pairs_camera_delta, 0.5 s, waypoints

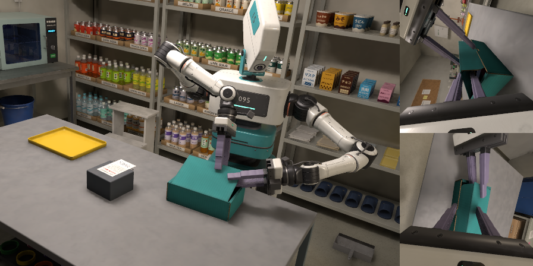R 74 119 1349, -12 98 -13, -32 -17 -93, 60. L 105 158 1294, -99 9 7, 11 76 64, 24. Base. Camera 718, 9 -92 -37

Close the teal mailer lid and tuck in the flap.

R: position x=+0 y=+1 z=+1 rotation rx=+0.2 ry=+0.0 rz=-0.1 grip=-1 | L: position x=+66 y=-6 z=-5 rotation rx=+0.0 ry=+0.0 rz=+0.0 grip=-1 | base forward=+0 left=+0 turn_left=+0.0
